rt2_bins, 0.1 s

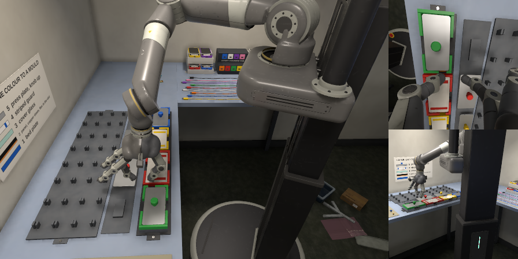R 410 279 88, 7 4 -100, 92 38 8, 36, tips 0 -31 176, 30 121 160, 0 28 178, -30 124 157. Base. Camera 82 784 712, 24 -77 -59, -95 -32 4

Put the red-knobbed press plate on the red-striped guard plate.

0 142 118 127 128 127 127 195 128 128 128 128 128 128 128 128 128 128 128 128 128 128 128
